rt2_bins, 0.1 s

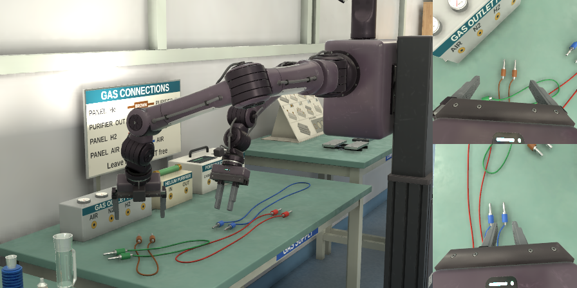R 394 213 798, -2 42 -91, 100 5 0, 31. L 487 498 832, 26 -33 -91, -78 -62 0, 110. Base. Camera -529 1766 1307, 51 -84 -17, -85 -52 0

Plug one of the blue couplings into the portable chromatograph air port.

0 127 131 122 128 128 128 182 128 128 128 128 128 128 0 128 128 128
